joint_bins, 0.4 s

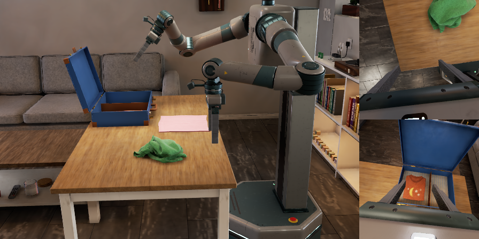R joints 64 26 -47 111 37 -106 54, 721 -148 345, 63 1 -78, 0 -100 0, 88. L joints -24 72 22 120 74 -96 22, 374 554 154, 0 0 -100, 0 -100 0, 128. Torso joints 737. Base. Camera 515 2003 701, -1 -95 -32, -100 2 -2

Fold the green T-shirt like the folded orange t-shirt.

151 141 91 145 177 128 176 181 128 128 128 128 128 128 128 255 128 128 128 128
